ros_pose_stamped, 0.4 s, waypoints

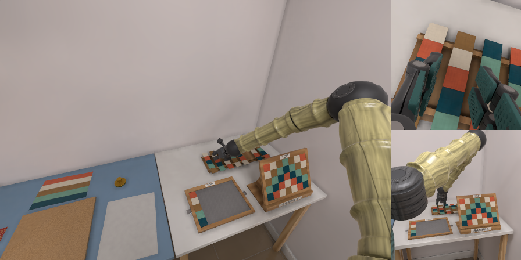R 907 -184 85, 61 20 -77, 28 -96 -2, 45. Base. Camera 139 -4 802, 83 -3 -56, -4 -100 0
pose: {position: {x: 0.9069, y: -0.1838, z: 0.0848}, orientation: {x: -0.932, y: -0.129, z: -0.333, w: 0.058}}
gripper: {position: 0.0450}
base: {forward: 0.0000, left: 0.0000, turn_left: 0.000}

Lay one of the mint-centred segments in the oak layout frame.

pose: {position: {x: 0.9593, y: -0.2948, z: 0.0833}, orientation: {x: -0.931, y: -0.130, z: -0.337, w: 0.047}}
